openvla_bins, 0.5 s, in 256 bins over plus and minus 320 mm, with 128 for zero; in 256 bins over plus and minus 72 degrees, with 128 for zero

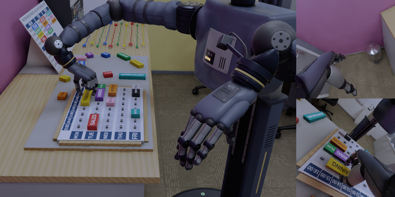R -241 -23 1298, -3 89 46, 100 2 4, 21, tips 14 23 124, 15 71 125, 7 45 62, -10 43 56, -22 42 51. L 110 92 616, -3 89 46, 88 -20 44, 96, tips 15 12 123, 21 -106 124, 4 -106 125, -13 -107 122, -28 -104 102. Base. Camera 638, 3 -89 -46

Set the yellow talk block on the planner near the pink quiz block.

116 113 140 129 107 117 59 128 127 128 128 128 128 128 128 132 128 126 131 128 127 131 128 128 128 128 128 128 255 128 128 128 128 128 128 128 128 128 128 128 128 128 128 128 128 128 128
